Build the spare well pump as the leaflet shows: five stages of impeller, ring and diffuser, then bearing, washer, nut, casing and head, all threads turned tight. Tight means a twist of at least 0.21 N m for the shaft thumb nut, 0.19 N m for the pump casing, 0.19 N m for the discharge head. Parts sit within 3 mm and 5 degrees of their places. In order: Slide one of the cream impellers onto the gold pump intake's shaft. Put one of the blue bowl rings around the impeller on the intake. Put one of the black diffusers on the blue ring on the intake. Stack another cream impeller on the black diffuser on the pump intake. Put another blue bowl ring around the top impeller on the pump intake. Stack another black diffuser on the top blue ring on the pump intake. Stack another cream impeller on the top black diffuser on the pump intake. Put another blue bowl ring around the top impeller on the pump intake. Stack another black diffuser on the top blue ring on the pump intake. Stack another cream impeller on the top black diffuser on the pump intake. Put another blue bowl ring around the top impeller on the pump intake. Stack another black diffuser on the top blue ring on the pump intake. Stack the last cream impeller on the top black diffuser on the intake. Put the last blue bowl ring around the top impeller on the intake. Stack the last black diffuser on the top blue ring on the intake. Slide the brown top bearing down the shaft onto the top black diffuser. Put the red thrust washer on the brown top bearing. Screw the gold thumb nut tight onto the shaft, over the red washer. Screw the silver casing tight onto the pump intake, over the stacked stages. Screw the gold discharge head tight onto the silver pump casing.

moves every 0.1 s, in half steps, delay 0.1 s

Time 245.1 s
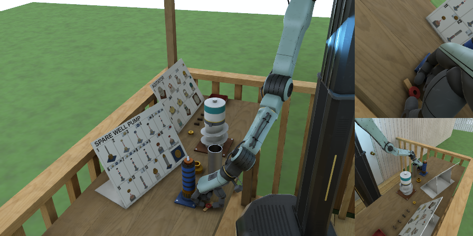C530 R523747499500600500402500518014t522533628i523579630m508553589r487549579e596649560

Ri500496500
Ri500496500
Rt500502500i500496500
Rt500503500i501495500
Rt500499500i500499500
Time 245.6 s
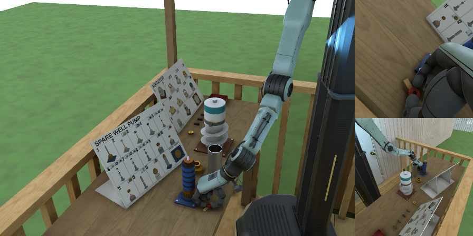C530 R523747499500600500402500518008t522536629i524574631m508553589r487549579e596649560

Rt500502498i500497498m500500498r500500498
Rt501506497i501495497m500500496r500500496
Rt501507497i501494497
R500498500t500508497i501492497m500500496r500500496
R500490500m500500496r500500497
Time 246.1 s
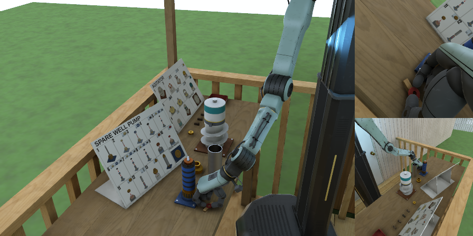C530 R523747499500600500402500518008t523536629i524573631m508553585r487549576e596649560

R498478500m500500496r500500497
R498454500t501508497m500500496r500501497
R500432502
R501416504500498500500m500500497r500501497
R502410509m500500497r500501497
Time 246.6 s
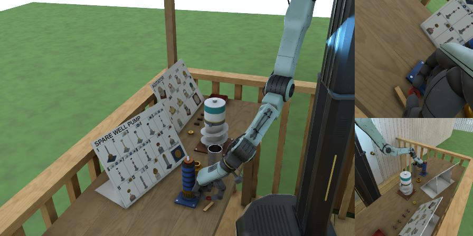C530 R523735499500600500402500518008t522536629i524573631m508553579r487550571e600652565

R501406515502496500500
R493406521502496500500m500501498r500501498
R482406524502496500500
R471408526502496500500
R461412525500496498500
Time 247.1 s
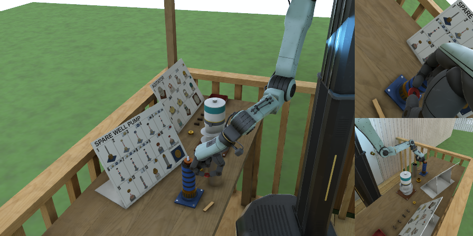C530 R519707505499600500401499513008t522536629i524573631m508554576r487551567e603656573

R454418528500496498500
R444436536502496499500
R438460540500496498500
R451490531500496500500
R471512518
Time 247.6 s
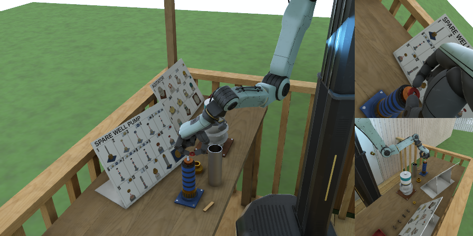C530 R506692513500600500400500510008t522536629i524573631m508554576r487551567e597654573

R490516508
R498506501500500500500
hold
hold
hold
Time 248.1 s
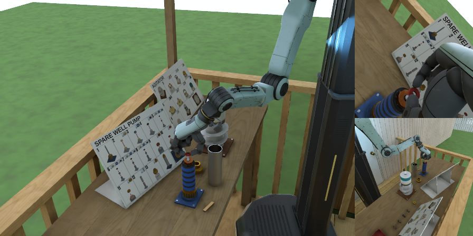C530 R504695515500600500400500509008t522536629i524573631m508554576r487551567e596654574

R500504500501500504500
R502506500502500507500
R501508502
R500510500
R500512500
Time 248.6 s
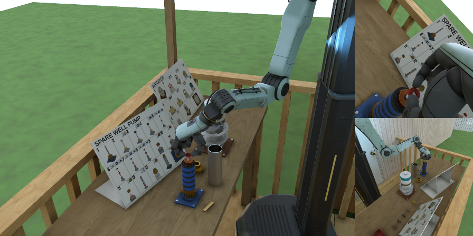C530 R504696515497600501400497509008t522536629i524573631m508554576r487551567e597654575

R500512500
R500510502
R500510500
R500510500500500502500
R500510500
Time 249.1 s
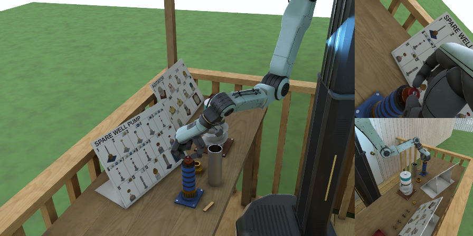C530 R504699515497600501400497509008t522536629i524573631m508554576r487551567e597655575

hold
hold
hold
R502502500
R502504500
R500504500
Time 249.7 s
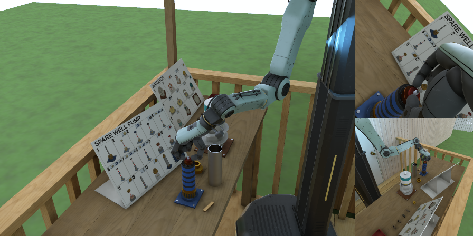C530 R504701515497600501400497509008t522536629i524573631m508554576r487551567e598655575

hold
hold
Rt501507499i501494499r500501500
Rt502499507i499505510m500496512r500500501
Rt498480518i499526519m499508546r500499504
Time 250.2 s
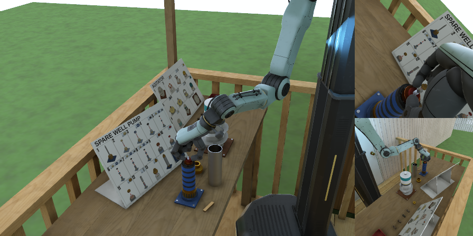C530 R504701515497600501400496509008t522536630i524573632m508553576r487552567e598655575

Rt497460518i502545516m499547568r500497507
Rt491456510i506545507m500566556r500498509
Rt497460506i506520500m501560524r500498508
Rt501481498i505508498m501530503r500500505
Ri503503499m501514499
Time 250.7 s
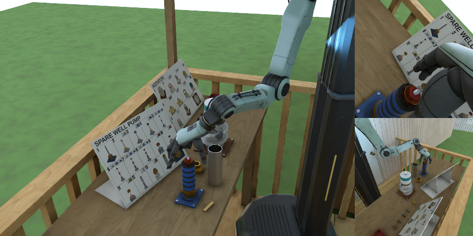C530 R504701515497600501400497509109t517492649i529622650m507617651r487548578e598655575

Rt501496499
Rt500503501i501502499m500499500
R500486502t500508501i500498499m500493500
R500468502t500511501i500495499m500490500
R501446511500496498500t500510500i500493499m500490500
